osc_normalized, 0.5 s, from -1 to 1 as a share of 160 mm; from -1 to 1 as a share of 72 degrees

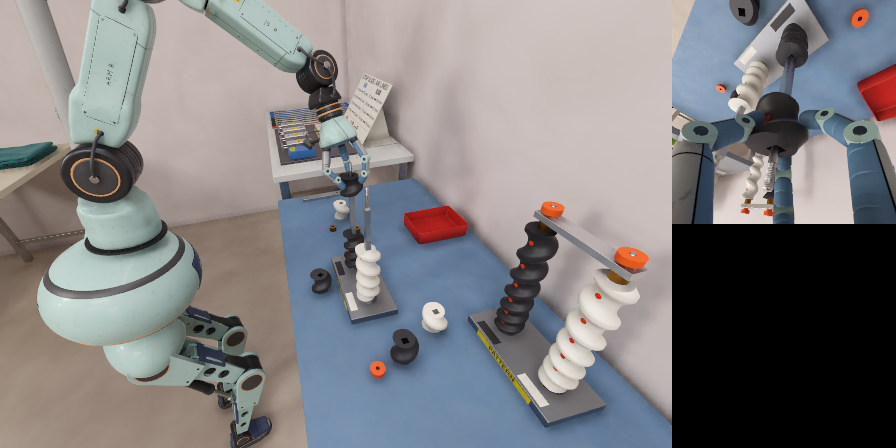R 452 -213 292, 7 -38 -92, 100 -1 8, 38, tips 0 -29 146, 24 11 146, -22 12 146. Base. Camera 78 -774 619, 41 72 -56, 84 -53 -7

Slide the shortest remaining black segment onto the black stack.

[0.023, -0.003, -0.075, 0.046, -0.062, 0.019, 0.13, 0.000, -0.092, 0.012, 0.073, 0.044, 0.007, -0.074, 0.040, 0.009, 0.000, 0.000, 0.000]
